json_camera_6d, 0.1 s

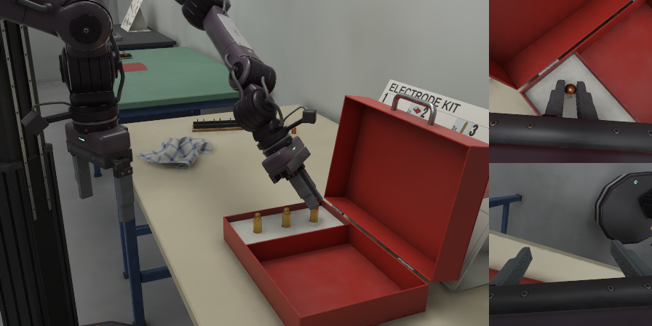R -216 59 813, 2 93 35, -70 -24 67, 110. L 135 72 1023, 55 83 6, -41 33 -85, 15. Base. Camera 1333, -1 -94 -35
{"right": {"position": [-0.216, 0.059, 0.813], "rotation": [-0.711, 0.260, -0.653, -0.703, -0.242, 0.669], "gripper": 0.110}, "left": {"position": [0.135, 0.072, 1.023], "rotation": [0.728, -0.443, -0.524, -0.408, 0.333, -0.850], "gripper": 0.015}, "base": [0.000, 0.000, 0.000]}

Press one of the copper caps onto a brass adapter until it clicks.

{"right": {"position": [-0.216, 0.059, 0.813], "rotation": [-0.711, 0.259, -0.653, -0.703, -0.242, 0.669], "gripper": 0.110}, "left": {"position": [0.134, 0.080, 1.027], "rotation": [0.729, -0.439, -0.525, -0.411, 0.333, -0.849], "gripper": 0.000}, "base": [0.000, 0.000, 0.000]}
